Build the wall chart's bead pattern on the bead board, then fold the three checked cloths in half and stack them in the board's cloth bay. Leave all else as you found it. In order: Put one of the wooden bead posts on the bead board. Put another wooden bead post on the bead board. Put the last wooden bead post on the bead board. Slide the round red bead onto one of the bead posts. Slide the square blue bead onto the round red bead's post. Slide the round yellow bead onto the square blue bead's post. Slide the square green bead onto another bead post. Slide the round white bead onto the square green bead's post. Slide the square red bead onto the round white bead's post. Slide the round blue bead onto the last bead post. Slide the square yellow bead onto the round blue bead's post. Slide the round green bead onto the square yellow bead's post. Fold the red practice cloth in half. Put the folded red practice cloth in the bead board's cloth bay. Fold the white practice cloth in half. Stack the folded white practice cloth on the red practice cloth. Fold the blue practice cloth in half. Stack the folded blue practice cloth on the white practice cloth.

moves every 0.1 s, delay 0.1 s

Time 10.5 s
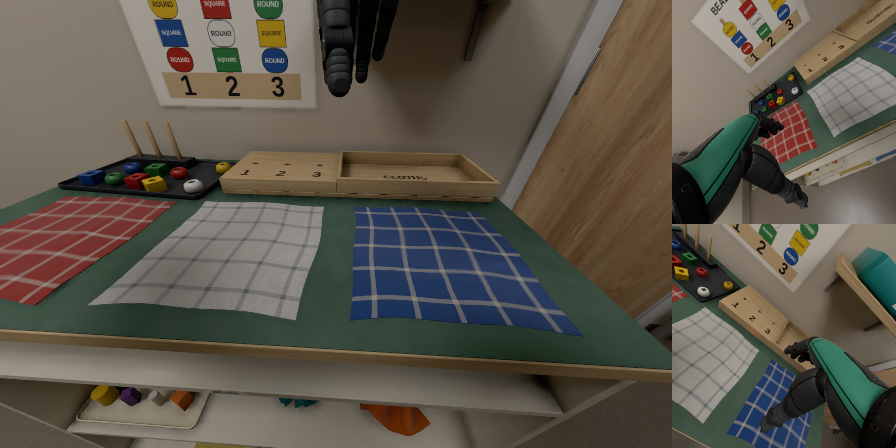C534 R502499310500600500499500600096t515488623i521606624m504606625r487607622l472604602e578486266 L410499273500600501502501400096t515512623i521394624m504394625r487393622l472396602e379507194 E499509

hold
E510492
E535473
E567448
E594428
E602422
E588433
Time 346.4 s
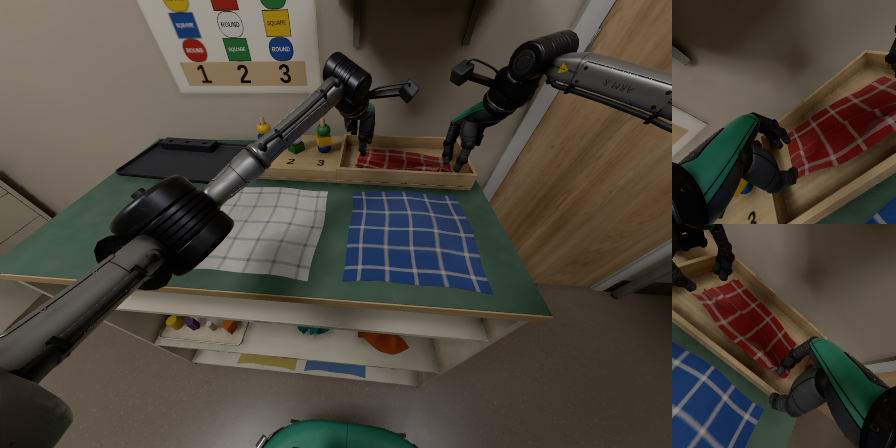C547 R569570367492598481499519598039t515519625i521561625m504584625r490540566l478539559e602525272 L519568387507599512477513404038t515480624i524427625m506427625r490460566l478461559e453547298 E506531

hold
L500499499499500500500
hold
L500499500
hold
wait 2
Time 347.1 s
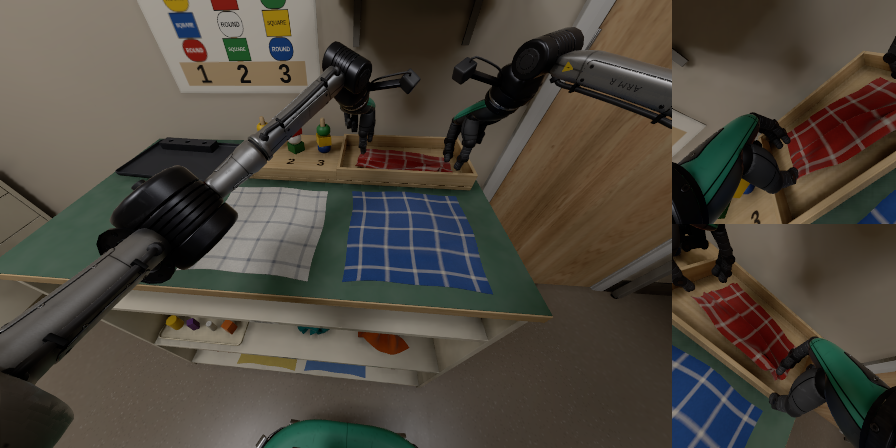C547 R569569367491598483499517599039t515519625i521561625m504584625r490540566l478539559e603525272 L519567387507599508476509403038t515480624i524427625m506427625r490460566l478461559e455545298 E506531

Lt500503501i500495501m500504498
Lt500513502i497485502m499517488
Lt500524501i494475500m499529467
Lt500528498i493475498m500524458
Lt500521497i494482497m501512464
Lm501502481
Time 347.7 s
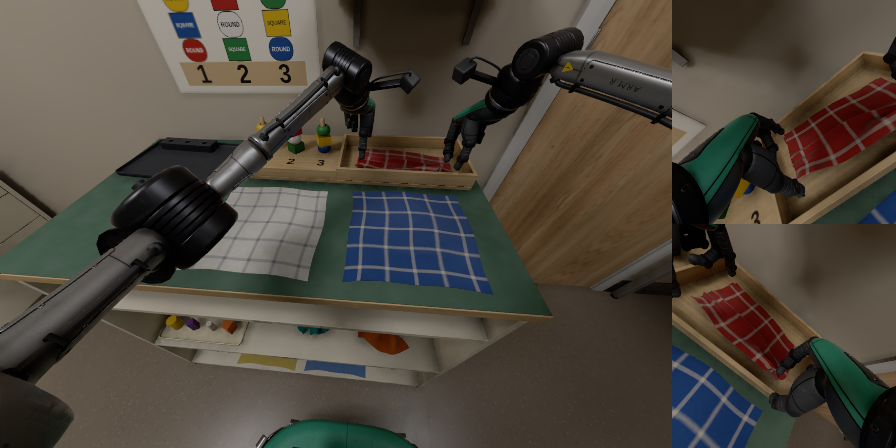C547 R569569367491598483499517599039t515519625i521561625m504584625r490540566l478539559e603525272 L519567387507599508476509403063t515505625i517399625m505456587r490460566l478461559e455545298 E506531

Lm500500492
hold
Lm500500499
Rt500496501i500507502m500495498
Rt500487501i499521503m500481489
Rt500477500i496535500m501463469
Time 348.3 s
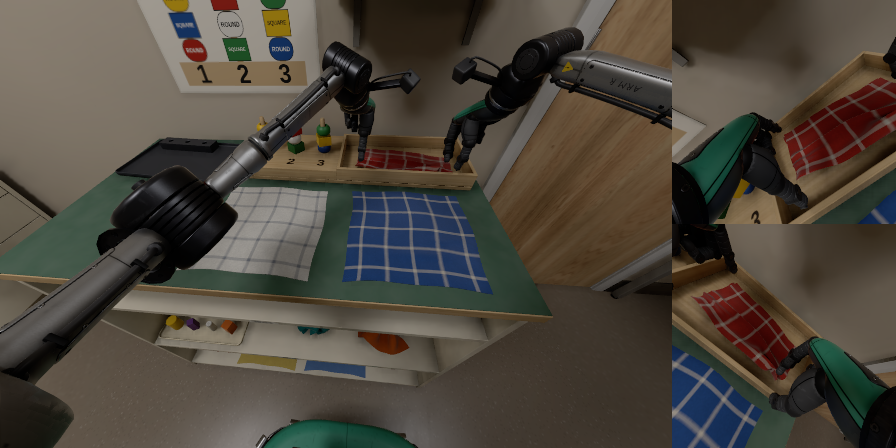C547 R569569367491598483499517599040t515518625i521562626m504583625r490540566l478539559e603525272 L519567387507599508476509403072t515512623i515396624m506456574r490460566l478461559e455545298 E506531

Rt500474498i495536497m502466460
Rt500481497i495525495m502480462
hold
hold
Ri500501500m500500497
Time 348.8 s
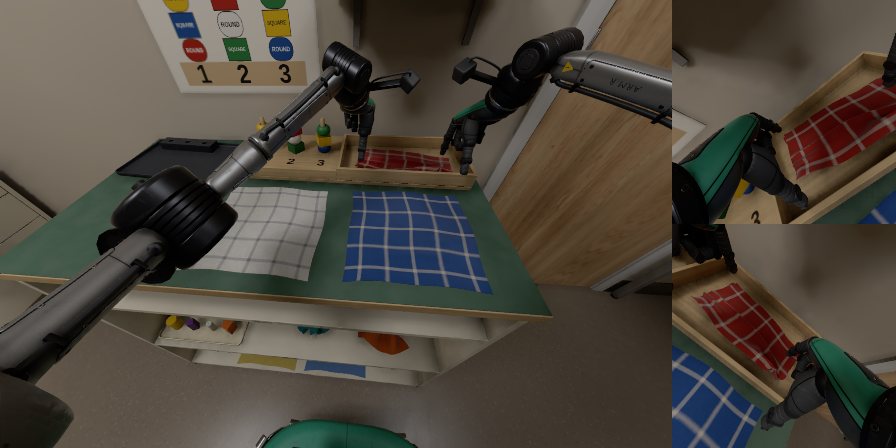C547 R569569367491598483499517599070t515489623i515605624m506543577r490540566l478539559e603525272 L519567387507599508476509403072t515512623i515396624m506456574r490460566l478461559e455545298 E506531

hold
hold
R497498496502501500500t500506502i500498501 L497499495t500498501i500502501
R494496492503501500500t500512502i500493502 L495498490499499500500t500493501i500507501
R490494486504502500500t500516501i500489502 L491497483498498499500t500488501i500512501
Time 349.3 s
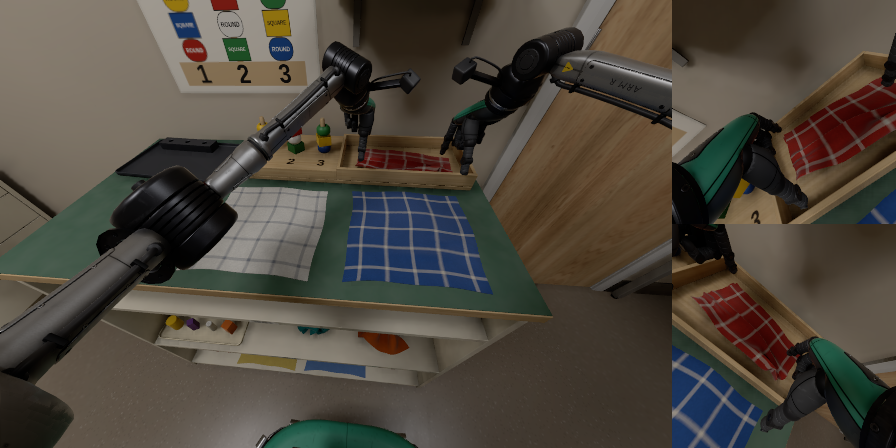C547 R568569366491598484500516599071t515489623i515606624m506543574r490540566l478539559e604525271 L519567386507599508476509403071t515512623i515396624m506456574r490460566l478461559e454545298 E506531

R487492481505503501500i500488501 L488496476497498499500t500486501i500513500
R483491475507504501500t500508499i500488500 L484496469497498499500i500512500
R478490471508505501500t500509500i500490500 L482495464496498498500i500512500
R474491472508505501500t500513500i500489500 L479494462495497498500t500497498i500513500e469513494
R471493475506504502500t500512500i500489500 L476495463495497498500t500492499i500510500e469511494
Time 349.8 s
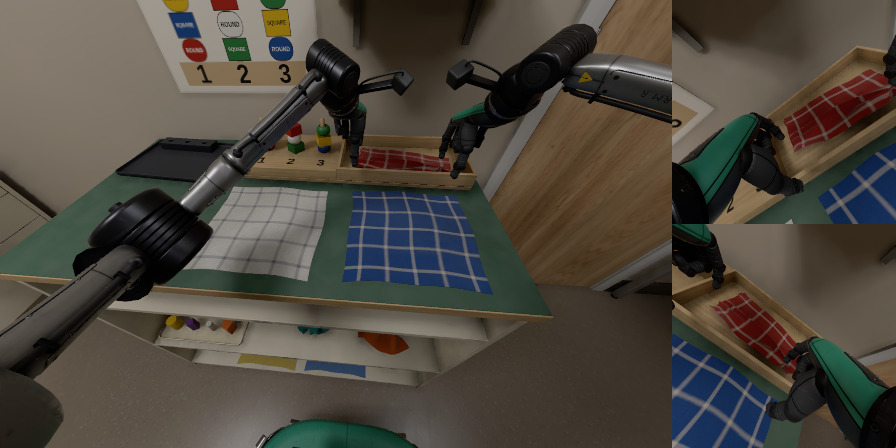C547 R561566357490599495506505600043t515507624i515588626m506543574r490540566l478539559e611524263 L512565373509599504480506402046t515496625i515415625m506456574r490460566l478461559e443552296 E506531

R467496480503502501500t500504500i500490500 L473497466496498499500t500489500i500505500e469510492
R464499484t500502500i500495500 L470498471496498499500t500488500i500503500
R461500487t500501500i500497500 L466498476t500498500i500504500
R460502488t500504499i500495499 L462500479t501494499i501510498m500500498r500500498l500500499
R460502489t501501500i500499500e484495516 L458501483t500498500i499500500m500500501r500500501l500500501
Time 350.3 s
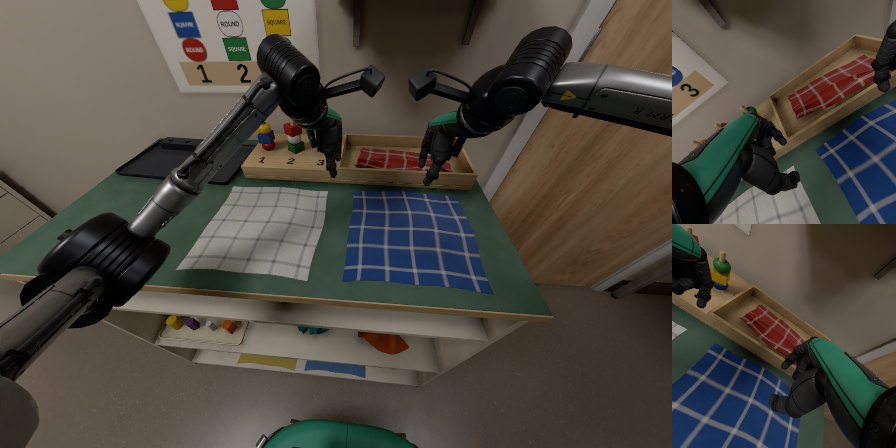C547 R546564348489599502510499600028t515517624i515576626m506543574r490540566l478539559e611522264 L500563358512599500484502401029t515485624i515425625m506456574r490460566l478461559e427558292 E506531

R460502488e482493516 L456502486t500496500i500502500m500500501r500500501l501500500
R460502489t500499500 L455502488i499495501m500500501
R460502489 L455502488
R460503488 L455502488
R461502488501500500500 L455502488500500500500
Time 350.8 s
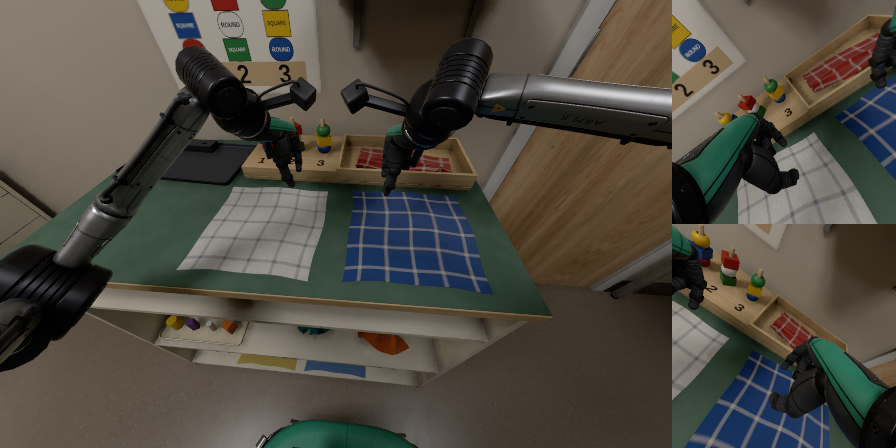C547 R524565342489599502509499600025t515519624i515575626m506543574r490540566l478539559e601520273 L476564350511599500484501401025t515481624i515427625m506457574r490460566l479461559e409561282 E506531

R461502489 L455502488
R460502489 L455503487
R460502489 L455502487
R461503489 L455503488
R465508490 L458507489
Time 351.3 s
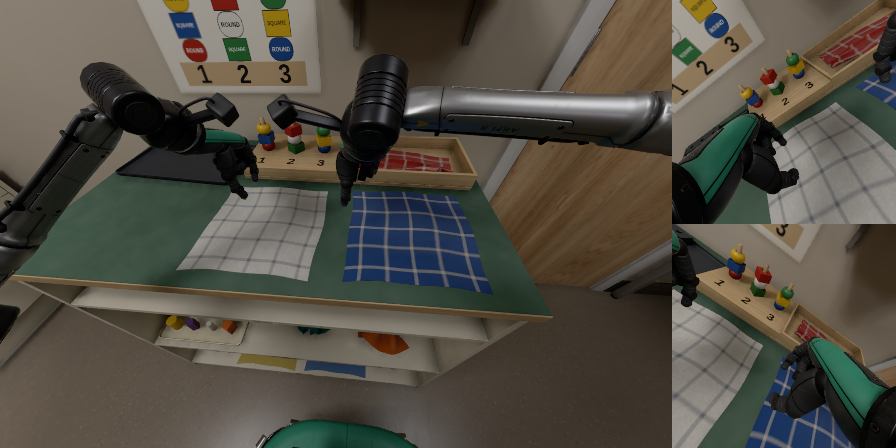C547 R505566337489599503509498600025t515519624i515575626m506543574r490540566l478539559e587519281 L456566344511599500484502401025t515481624i515426625m506457574r490460566l479461559e391559266 E506531

R469513491 L463511490e473481463
R477517493 L472516492500500500500
R484518494 L481519495
R491516496 L488518497
R494512497 L492513498
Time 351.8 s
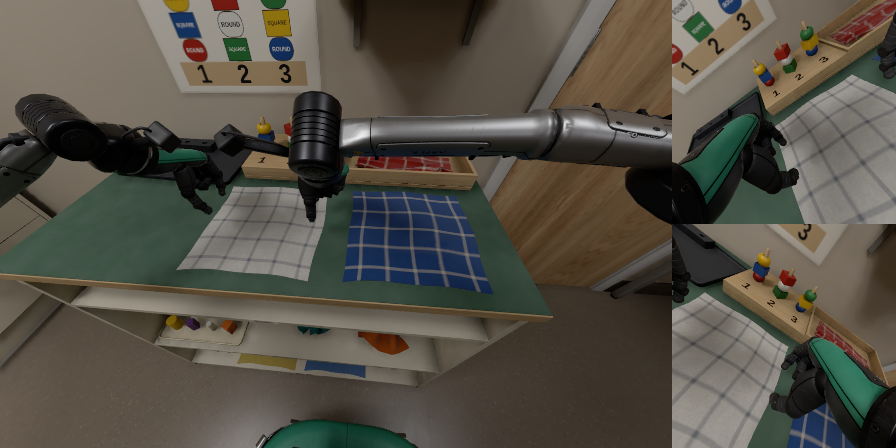C547 R489573332489599503510498600025t515519624i515575626m506543574r490540566l478539559e576521286 L437572339511599500484502401025t515481624i515426625m506457574r490460566l479461559e380551250 E506531

R497506499 L496507498
hold
hold
hold
R500501500 L500501500
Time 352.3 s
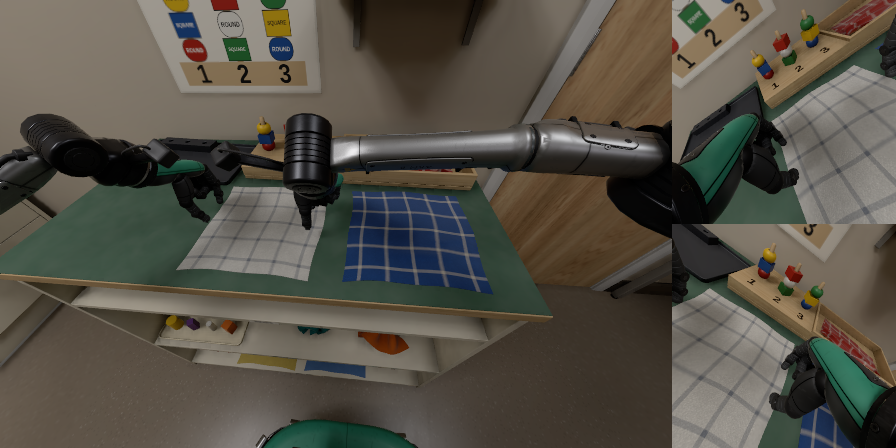C547 R488576331489599503510498600025t515519624i515575626m506543574r490540566l478539559e574522286 L435576338511599500484502401025t515481624i515426625m506457574r490460566l479461559e378549246 E506531

R500503499 L500503500
R499506499 L500506500
R499509499500501500500 L501509500500501499500
R499511499 L501510500
R500511499 L501511500500501500500
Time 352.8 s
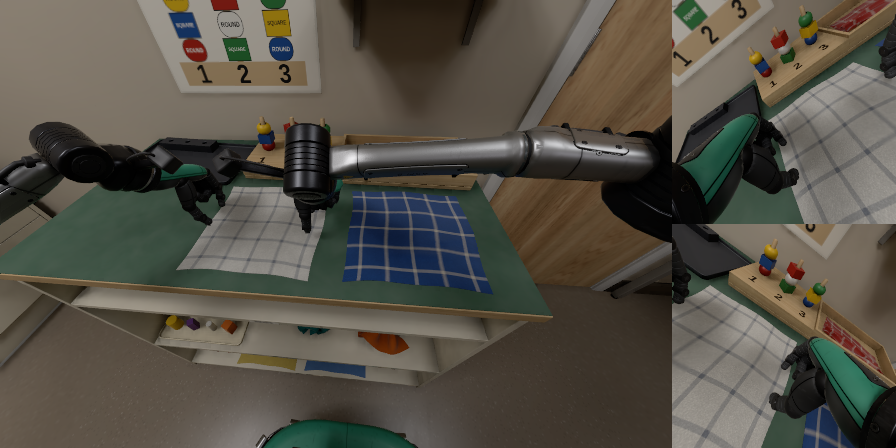C547 R487579331489599503510498599025t515519624i515575626m506543574r490540566l478539559e574523287 L435579339512599500483502401025t515481624i515426625m506457574r490460566l479461559e378550246 E506531

R500510499 L501510500
R500509499 L500510499
R500507500 L500507499
R500505500 L500504500
R501503500 L500504500
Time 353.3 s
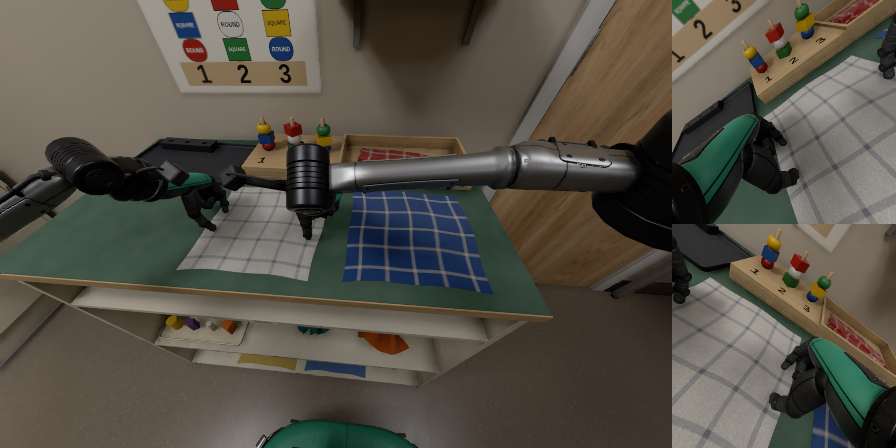C547 R487584331489599503510498599026t515518624i515575626m506543574r490540566l478539559e573526287 L435583338512599500483502402025t515481624i515426625m506457574r490460566l479461559e378551245 E506531

hold
Rt500500501
hold
hold
R500504500t499500500 Lt499501501
hold
R500505500
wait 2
Rt499504500i500494500 L500505501t499495500i500505500
hold
